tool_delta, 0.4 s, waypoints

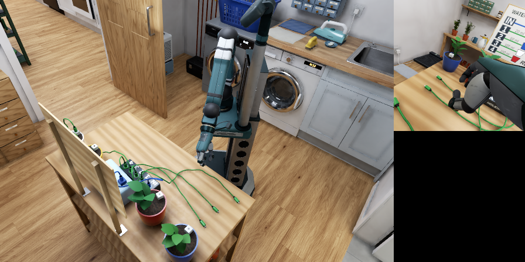R 81 875 722, 19 90 -40, -58 -22 -78, 13, tips 17 27 106, 17 67 108, 6 43 74. Base. Camera 1038, 3 69 73, 100 -4 0

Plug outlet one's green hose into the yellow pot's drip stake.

R572442636517525514500t500500500i500500500m500500500
